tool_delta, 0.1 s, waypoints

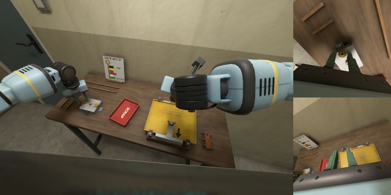R 109 320 338, 6 65 76, 95 19 -23, 26. L -368 519 430, -1 100 0, 86 0 52, 34. Base. Camera 1421, 0 75 66, 100 0 0

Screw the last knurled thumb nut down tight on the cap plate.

R499500500500499500500 L486495466495515500526 B500500500
